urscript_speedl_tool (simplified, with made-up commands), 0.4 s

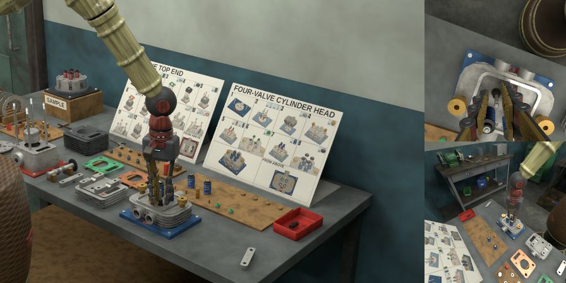R -118 842 1617, 0 100 0, -96 0 28, 22. Base. Camera 929, 1 38 92, 100 -3 0

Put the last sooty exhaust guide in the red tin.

speedl(in_tool([0.000, -0.001, 0.002, 0.00, 0.00, 0.00]), a=5)
rq_move(255)
set_base([0.000, 0.000, 0.000])
